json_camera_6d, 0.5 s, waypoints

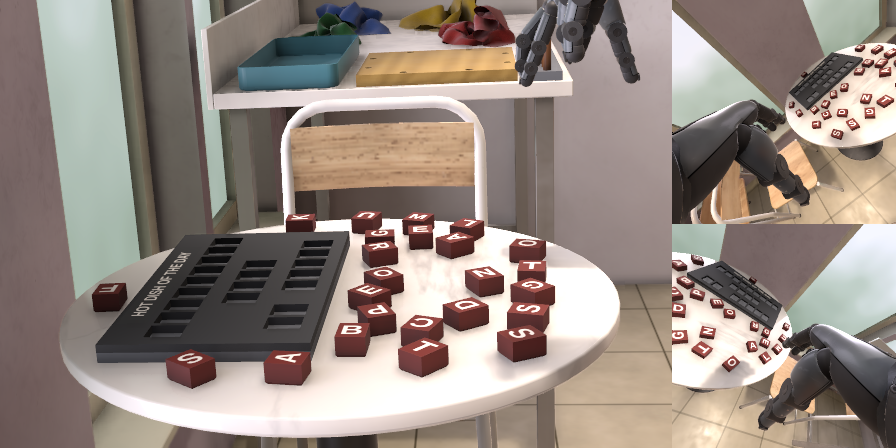R 282 -176 1302, 5 96 28, -97 -2 24, 96, tips 17 -13 122, 29 106 124, 6 107 125, -18 107 121. L 242 -140 847, 5 96 28, 97 2 -24, 96, tips 17 13 122, 29 -106 123, 6 -107 125, -18 -107 121. Base. Camera 419, -6 -96 -28
{"right": {"position": [0.282, -0.176, 1.302], "rotation": [-0.235, 0.286, -0.929, -0.971, -0.019, 0.240], "gripper": 0.096, "thumb": [0.017, -0.013, 0.122], "index": [0.029, 0.106, 0.124], "middle": [0.006, 0.107, 0.125], "ring": [-0.018, 0.107, 0.121]}, "left": {"position": [0.242, -0.140, 0.847], "rotation": [0.236, -0.285, 0.929, 0.970, 0.019, -0.240], "gripper": 0.096, "thumb": [0.017, 0.013, 0.122], "index": [0.029, -0.106, 0.123], "middle": [0.006, -0.107, 0.125], "ring": [-0.018, -0.107, 0.121]}, "base": [0.000, 0.000, 0.000]}

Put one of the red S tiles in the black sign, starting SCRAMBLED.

{"right": {"position": [0.276, -0.174, 1.303], "rotation": [-0.235, 0.287, -0.929, -0.970, -0.012, 0.242], "gripper": 0.096, "thumb": [0.017, -0.013, 0.122], "index": [0.029, 0.106, 0.124], "middle": [0.006, 0.107, 0.125], "ring": [-0.018, 0.107, 0.121]}, "left": {"position": [0.237, -0.137, 0.848], "rotation": [0.236, -0.286, 0.929, 0.970, 0.012, -0.242], "gripper": 0.096, "thumb": [0.017, 0.013, 0.122], "index": [0.029, -0.106, 0.123], "middle": [0.006, -0.107, 0.125], "ring": [-0.018, -0.107, 0.121]}, "base": [0.123, 0.009, 0.148]}
